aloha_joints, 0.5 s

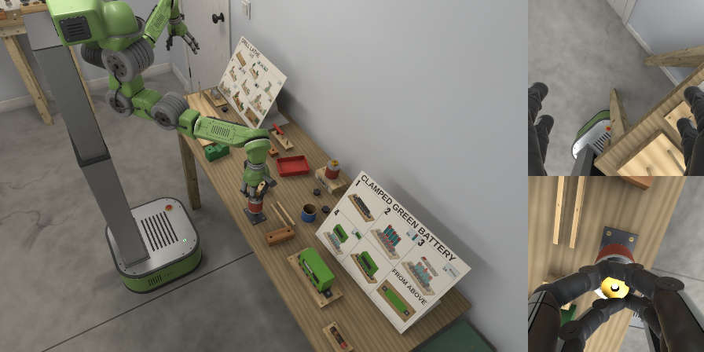R joints 53 -18 96 16 38 -115 149, 340 -543 121, 0 -1 -100, -96 -28 0, 0, tips 19 -10 146, 18 -3 143, -18 12 146, -18 4 143. L joints 33 -19 73 66 128 138 -129, 451 433 188, 17 11 -98, 72 -70 5, 126, tips 18 74 147, 18 -74 147, -18 -74 147, -18 74 147. Torso joints 817. Base. Camera -77 -1250 1113, 36 57 -74, 87 -49 4
[0.572, -0.324, 1.267, 1.145, 2.230, 2.405, -2.252, 1.00, 0.018, 0.074, 0.147, 0.018, -0.074, 0.147, -0.018, -0.074, 0.147, -0.018, 0.074, 0.147, 0.925, -0.311, 1.678, 0.287, 0.665, -2.013, 2.602, 0.00, 0.019, -0.010, 0.146, 0.018, -0.003, 0.143, -0.018, 0.012, 0.146, -0.018, 0.004, 0.143, 0.817, 0.000, 0.000, 0.000]

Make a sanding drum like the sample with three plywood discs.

[0.574, -0.323, 1.266, 1.145, 2.233, 2.404, -2.253, 1.00, 0.018, 0.074, 0.147, 0.018, -0.074, 0.147, -0.018, -0.074, 0.147, -0.018, 0.074, 0.147, 0.925, -0.301, 1.685, 0.273, 0.674, -2.026, 2.645, 0.29, 0.018, -0.023, 0.147, 0.018, 0.033, 0.147, -0.018, 0.020, 0.147, -0.018, -0.033, 0.147, 0.817, 0.000, 0.000, 0.000]
